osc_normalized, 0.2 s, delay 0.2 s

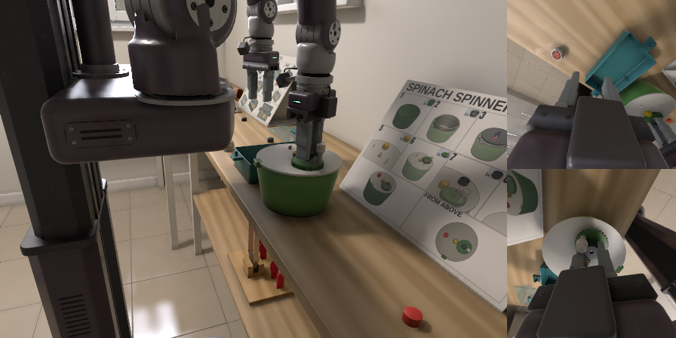R 313 -65 139, 0 0 -100, -88 -47 0, 24. L 322 266 191, 0 0 -100, 50 -87 0, 45. Base. Camera 9 -627 364, 29 87 -39, 95 -31 2

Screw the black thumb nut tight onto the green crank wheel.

[0.000, 0.000, 0.000, 0.007, -0.001, -0.653, 0.99, 0.002, 0.001, -0.001, 0.000, 0.000, 0.000, 0.04, 0.000, 0.000, 0.000]
